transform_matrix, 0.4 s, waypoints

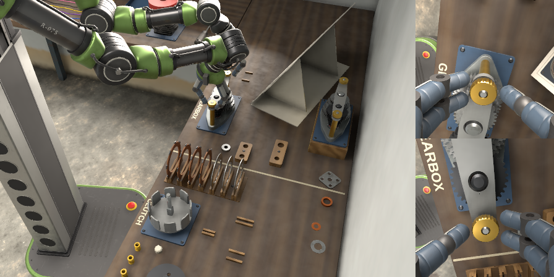R 519 90 944, 2 -1 -100, 96 -28 2, 31, tips 0 -24 145, 12 24 146, -12 23 147. L 561 253 943, -2 0 -100, 99 -11 -2, 31, tips 0 24 145, 12 -23 147, -12 -24 146. Base. Camera 609 -948 1863, -7 69 -72, 100 9 -1
right matrix: 0.285 0.958 0.023 0.519 0.959 -0.285 -0.008 0.090 -0.001 0.024 -1.000 0.944; gripper: 0.031; thumb: 0.000 -0.024 0.145; index: 0.012 0.024 0.146; middle: -0.012 0.023 0.147
left matrix: 0.108 0.994 -0.024 0.561 0.994 -0.109 -0.004 0.253 -0.007 -0.024 -1.000 0.943; gripper: 0.031; thumb: 0.000 0.024 0.145; index: 0.012 -0.023 0.147; middle: -0.012 -0.024 0.146
base: 0.000 0.000 0.000

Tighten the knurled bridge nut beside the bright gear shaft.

right matrix: 0.291 0.957 0.022 0.519 0.957 -0.291 -0.010 0.090 -0.003 0.024 -1.000 0.944; gripper: 0.021; thumb: 0.000 -0.020 0.145; index: 0.012 0.019 0.146; middle: -0.012 0.017 0.146
left matrix: 0.114 0.993 -0.025 0.561 0.993 -0.114 -0.004 0.252 -0.007 -0.025 -1.000 0.944; gripper: 0.020; thumb: 0.000 0.019 0.145; index: 0.012 -0.017 0.147; middle: -0.012 -0.019 0.146
